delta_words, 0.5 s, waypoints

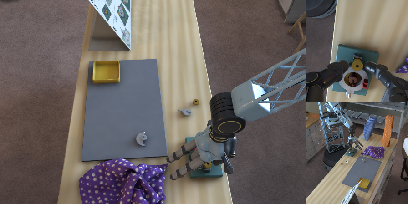R 194 882 426, 0 100 0, -98 0 -19, 32, tips 0 -29 176, 30 123 159, 0 27 178, -30 120 161. Camera 952, 1 80 60, 100 -2 0

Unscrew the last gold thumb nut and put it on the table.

R up 1 cw 56 open 1t500500500i500503497m500500500r500502498
